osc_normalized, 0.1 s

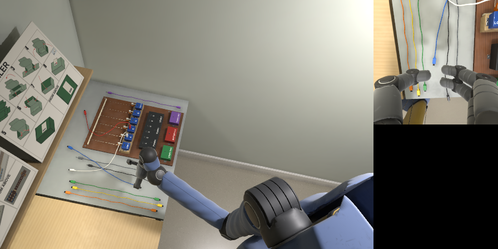R 305 -708 122, 11 -8 -99, -66 -75 -1, 20, tips 0 -22 159, 15 21 160, -15 20 160. Base. Camera 505 -137 1557, -32 -45 -83, -90 42 12

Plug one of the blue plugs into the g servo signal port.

[0.012, -0.003, -0.088, 0.015, 0.029, 0.022, 0.74, 0.000, 0.000, 0.000, 0.000, 0.000, 0.000, 0.000, 0.000, 0.000, 0.000, 0.000, 0.000]
